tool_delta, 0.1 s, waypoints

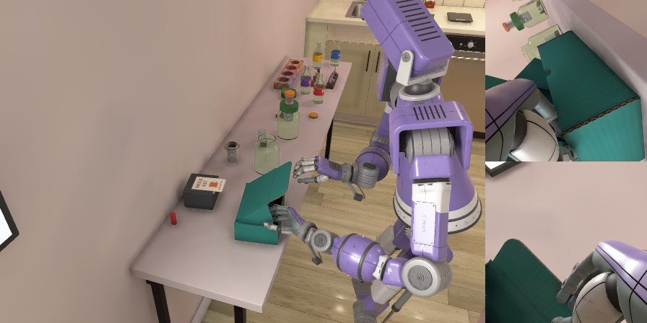R 172 834 1111, -85 49 20, -52 -84 -14, 17, tips 15 30 124, 21 63 125, 4 63 125, -12 63 122. L 59 935 1002, -97 18 18, -18 2 -98, 0, tips 15 -42 122, 20 -55 124, 4 -57 125, -12 -61 120. Base. Camera 1023, -1 57 82, 100 2 0

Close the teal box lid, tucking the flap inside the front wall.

R508535481505505526501t500500500i500500500m500500500r500500500 L504501501499501501500t504486494i501512495m500502499r500500500 B500500500
